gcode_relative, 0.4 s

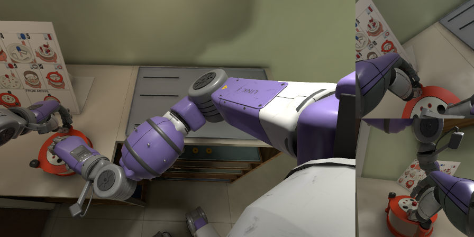R 412 180 73, 44 51 -74, 81 14 58, 29, tips 16 26 123, 24 70 126, 7 70 125, -10 40 66. L 521 158 67, 0 1 -100, -93 37 0, 15, tips 16 -32 124, 23 -62 124, 6 -62 125, -10 -41 57. Base. Head -29 60. Camera 128 -33 535, 44 -25 -86, -49 -87 0

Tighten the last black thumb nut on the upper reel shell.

T1 G91 G1 X0.0 Y0.0 Z0.0 A0.0 B0.0 C0.0 S55.5
T2 G91 G1 X0.4 Y1.1 Z0.1 A-0.2 B0.2 C-31.8 S0.3
T2 M100 (ring) 0.0 -1.0 -1.2
